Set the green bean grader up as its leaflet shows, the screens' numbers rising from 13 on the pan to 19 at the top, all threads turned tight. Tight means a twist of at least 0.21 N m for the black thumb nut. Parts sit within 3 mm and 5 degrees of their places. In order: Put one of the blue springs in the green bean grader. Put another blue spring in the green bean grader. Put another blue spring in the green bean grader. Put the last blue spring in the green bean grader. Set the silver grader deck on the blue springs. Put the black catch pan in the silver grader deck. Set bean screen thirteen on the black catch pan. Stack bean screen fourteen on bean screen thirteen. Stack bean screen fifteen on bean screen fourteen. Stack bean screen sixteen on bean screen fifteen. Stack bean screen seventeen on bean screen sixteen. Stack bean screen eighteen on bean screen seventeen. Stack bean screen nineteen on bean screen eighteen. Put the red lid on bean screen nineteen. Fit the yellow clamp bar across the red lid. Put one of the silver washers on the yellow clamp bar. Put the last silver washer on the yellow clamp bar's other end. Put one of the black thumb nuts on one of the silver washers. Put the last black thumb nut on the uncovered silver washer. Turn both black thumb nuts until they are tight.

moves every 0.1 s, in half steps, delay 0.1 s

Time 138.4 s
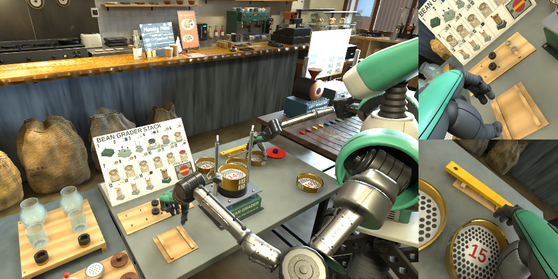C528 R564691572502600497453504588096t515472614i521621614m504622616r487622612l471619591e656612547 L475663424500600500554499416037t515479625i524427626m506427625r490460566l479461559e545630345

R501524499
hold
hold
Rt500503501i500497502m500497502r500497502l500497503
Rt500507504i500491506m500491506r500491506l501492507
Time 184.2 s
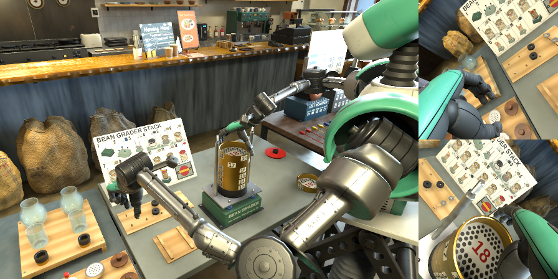C528 R523629478503600500421503562096t514473614i521622614m503622616r487622612l472616593e605575520 L446635401500600500555500416037t515479625i524427626m506427625r490460566l479461559e520603328

R529454525500506500500
R551460542500512500500
R571472559500516500500
R581492568500518500500
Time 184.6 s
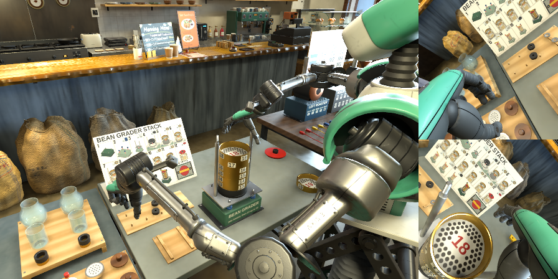C528 R530620484502600499425502566096t514473614i521622614m503622616r487622612l472616593e612570523 L446636401500600500555500416037t515479625i524427626m506427625r490460566l479461559e520603328

R583518570499518499500
R576540563499516499500e593498505
R566562553499514499500e582504499
R558578543500510500500
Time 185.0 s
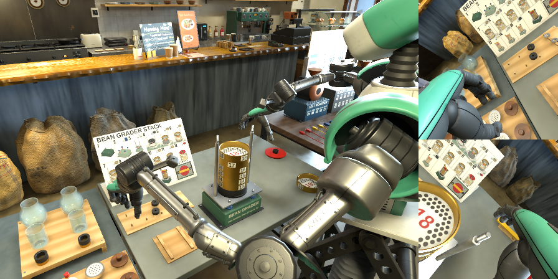C528 R546625498502600498434503575096t514473614i521622614m503622616r487622612l472616594e632570526 L446635401500600500555500416037t515479625i524427626m506427625r490460566l479461559e520603328

R556590535
R557594528500502500500
R561594523500500500500
R568588522500498500500
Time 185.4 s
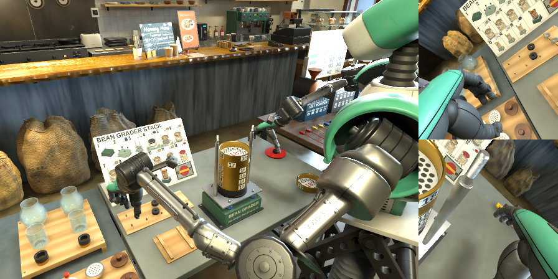C528 R558643505502600498437503577096t514473614i521622614m503622616r487622612l472616594e646573524 L446636401500600500555500416037t515479625i524427626m506427625r490460566l479461559e520603328

R575582520500494500500
R581576520500492500500
R585570519500492500500
R591566519500492500500
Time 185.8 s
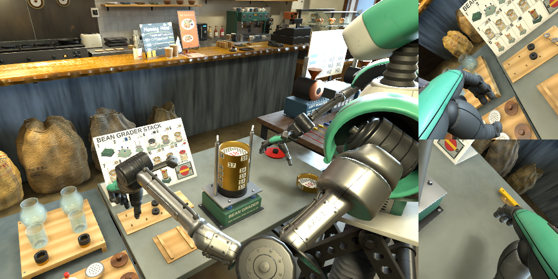C528 R574660509503600498433503574096t514473614i521622614m503622616r487622612l472616594e659573520 L446635401500600500555500416037t515479625i524427626m506427625r490460566l479461559e520603328

R594562519500490500500
R596558519499488501500
R598554517500488503500
R599552519500488500500
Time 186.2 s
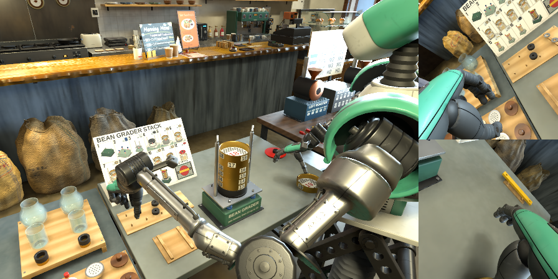C528 R593673513502600498427503569096t514473614i521622614m503622616r487622612l472616594e670568515 L446635401500600500555500416037t515479625i524427626m506427625r490460566l479461559e520603328

R596550516500490500500
R595548515500490500500e525490483
R579540510500490500500
R554526508500492500500
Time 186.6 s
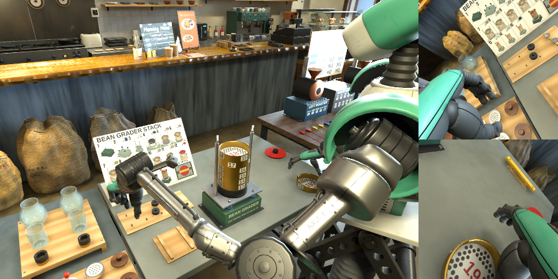C528 R613684516502600498422503563096t514473614i521622614m503622616r487622612l472616594e676564511 L446636401500600500555500416037t515479625i524427626m506427625r490460566l479461559e520603328

R531514505
R516508501
R506502500
R501500501
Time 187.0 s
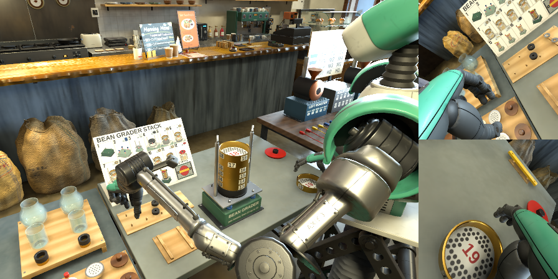C528 R619687517502600498421503561096t514473614i521622614m503622616r487622612l472616594e678564510 L446635401500600500555500416037t515479625i524427626m506427625r490460566l479461559e520603327

hold
hold
hold
R496518493
R493536487499498499500
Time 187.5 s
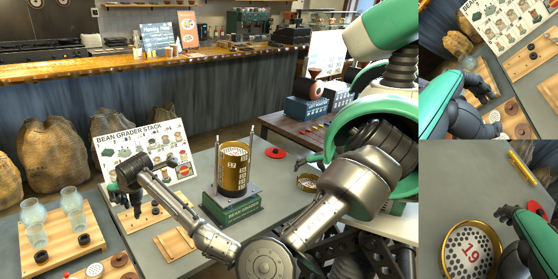C528 R619687517502600498421503561096t514473614i521622614m503622616r487622612l472616594e678564510 L446635401500600500555500416037t515479625i524427626m506427625r490460566l479461559e520603327

R493544490
R496538496
R499524496
hold
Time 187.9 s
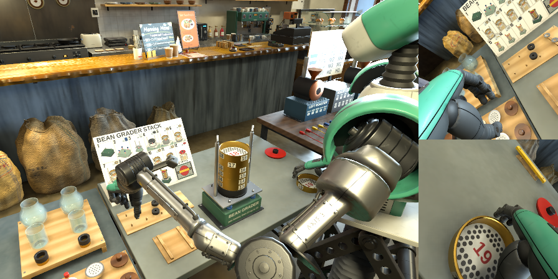C528 R618696515503600497420504560096t514473614i521622614m503622616r487622612l472616594e672570514 L446635401500600499555499416037t515479625i524427626m506427625r490460566l479461559e520604327

hold
Rt502502502i500497502m501497502r500497502l500497502
Rt502507505i500492506m501492506r500491506l500495504
Rt501510506m500494504r500494504l499498501
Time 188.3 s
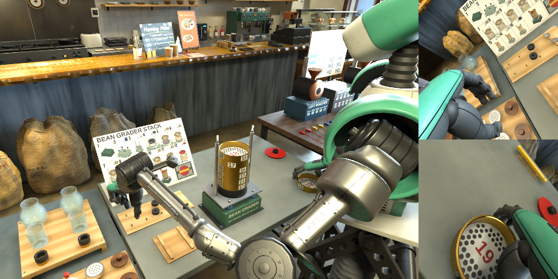C528 R618696515503600498420504560096t515474615i521620615m504620617r487621613l473613596e671571515 L446635401500600500555500416037t515479625i524427626m506427625r490460566l479461559e520603327

Rt500506502i500498501m500499500r500495503l499500500
Rt500513504i500494501m500499499
Rt501522506i500489503m500496500r500498501
Rt501520506i500488504m500495501
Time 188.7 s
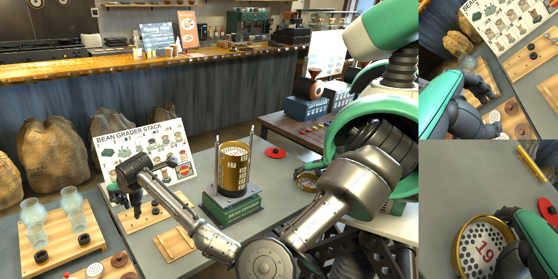C528 R618696515503600498420504560096t515482619i521616618m504616619r487614617l472609599e671571515 L446635401500600500555500416037t515479625i524427626m506427625r490460566l479461559e520603327

Rt501520505i500487505m500493502r500498502l499501500
R500500500i499486505m500492502
hold
Rt499518504
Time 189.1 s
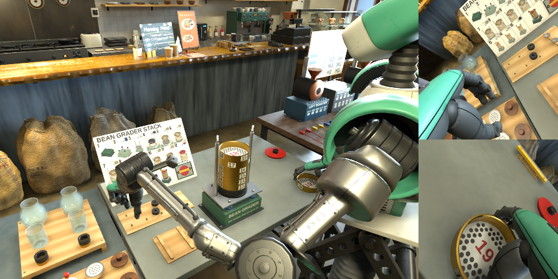C528 R618696515503600498420504560096t516484620i521615618m504615619r487613619l472609599e671571515 L446635401500600500555500416037t515479625i524427626m506427625r490460566l479461559e520603327

R500498500m500493502
R500482500
R493464501
R472450500500502500500
R448442499500504500500
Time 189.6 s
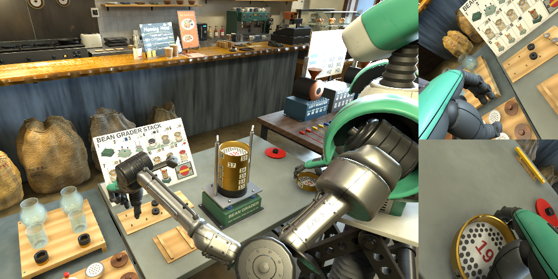C528 R617692515503600498420504560096t515484620i521614618m504615620r487612619l471610599e673568513 L446635401500600499555499416037t515479625i524427626m506427625r490460566l479461559e520604328

R422436499500504500500
R407434501500504500500
R400436500500504500500
R400436500500504500500
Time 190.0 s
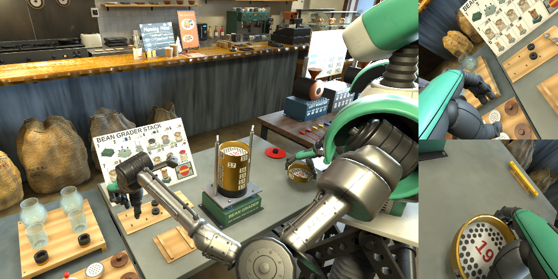C528 R603680515503600497422504563096t515484620i521614618m504615620r487612619l471610599e675566513 L446635401500600500555500416037t515479625i524427626m506427625r490460566l479461559e520603327

R400436500500504500500
R401434501500504500500
R401434501
R402432502501502501500
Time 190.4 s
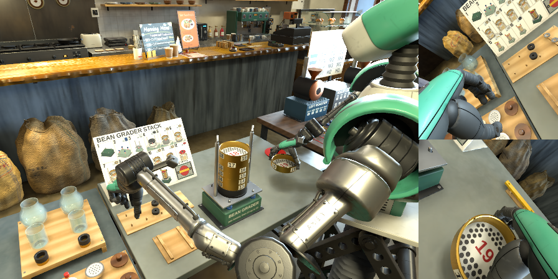C528 R582667515503600497424504565096t515484620i521614618m504615620r487612619l471610599e669569516 L446635401500600499555500416037t515479625i524427626m506427625r490460566l479461559e520603328

R404430504t500517504i500486505m500492502
R404426504
R405424502
R407424501e430500521
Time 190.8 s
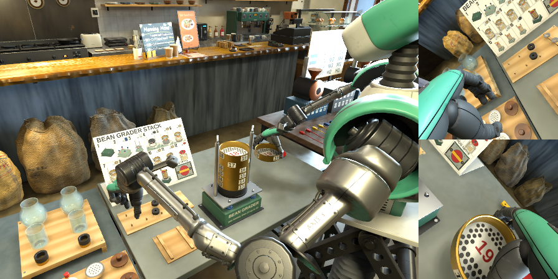C528 R562652516503600498425504566096t515484620i521614618m504615620r487612619l471610599e658573521 L446635401500600499555499416037t515479625i524427626m506427625r490460566l479461559e520603327

R408424500500498500500
R408422500
R411426494500496500500
R409424487501496501500
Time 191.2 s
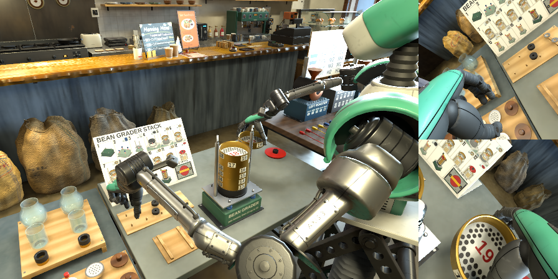C528 R543637516503600497424504565096t515484620i521614618m504614620r487612619l471610599e642573525 L446635401500600499555499416037t515479625i524427626m506427625r490460566l479461559e520603328

R409426476501496501500t499516504i499485505
R412432464501496501500
R424446449501494501500e416486491
R440464433499494501500
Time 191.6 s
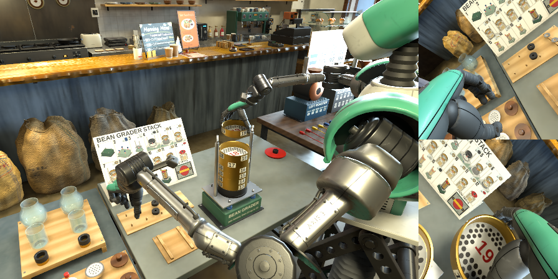C528 R524622511503600498422504563096t515483620i521614618m504614620r487612619l471610599e624572525 L446635401500600499555499416037t515479625i524427626m506427625r490460566l479461559e520603328

R462482416499494501500
R486494403500494500500
R512504399501494501500
R529508405500494500500e477504492
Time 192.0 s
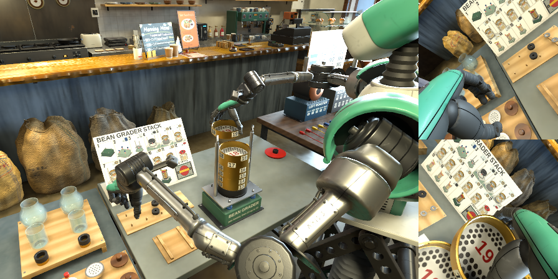C528 R516617497503600498420504560096t515483620i521614618m504614620r487612619l471610599e610571522 L446636401500600499555499416037t515479625i524427626m506427625r490460566l479461559e520603328

R532508428e486500495
R525504454500498500500
R515504476
R508502489
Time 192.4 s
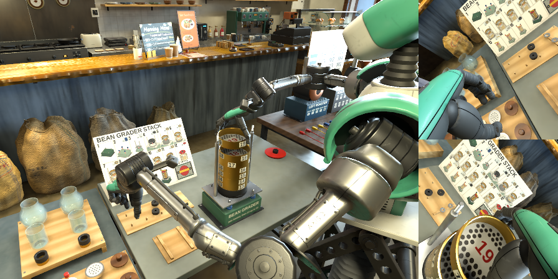C528 R521619479502600498418503557096t515483620i521614618m504614620r487612619l471610599e607572521 L446635401500600500555500416037t515479625i524427626m506427625r490460566l479461559e520603328

hold
hold
R500498500t499515504m501492502
hold
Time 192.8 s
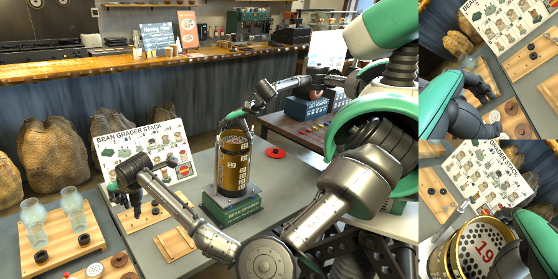C528 R522619478503600498418503557096t515483620i521614618m504614620r487612619l471610599e607572521 L446635401500600500555500416037t515479625i524427626m506427625r490460566l479461559e520603328

hold
R501508499497500500500
R503518497496500501500
R503522497
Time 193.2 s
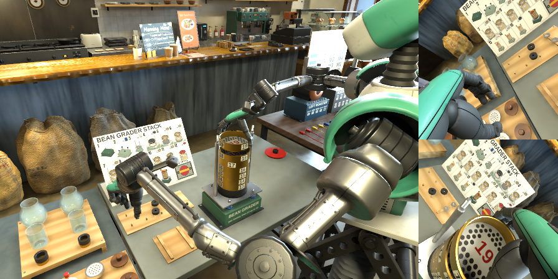C528 R522621478503600497418504557096t515482620i521613619m504614620r487612619l471610599e607572521 L446635401500600500555500416037t515479625i524427626m506427625r490460566l479461559e520603328

R501518499
R501514499
R500512500
R500508500
